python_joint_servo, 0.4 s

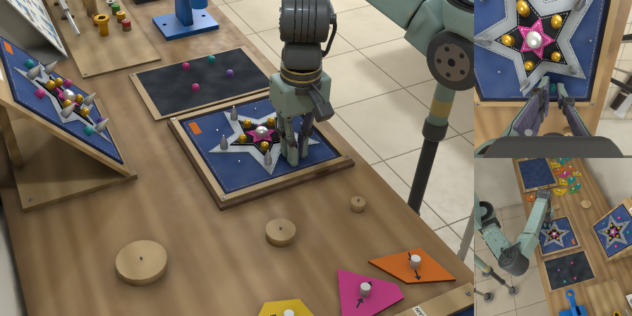R joints 75 108 -74 133 -66 89 -29, 554 -26 30, 0 0 -100, -100 3 0, 12. Torso joints 573. Base. Camera 979 637 681, -32 -69 -65, -90 44 -2
arm.servo_j([1.317, 1.883, -1.284, 2.317, -1.153, 1.559, -0.499])
arm.gripper.move(0.012)
torso.move(0.573)
base.move(0.000, 0.000, 0.000)

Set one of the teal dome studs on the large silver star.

arm.servo_j([1.317, 1.880, -1.290, 2.320, -1.159, 1.556, -0.498])
arm.gripper.move(0.022)
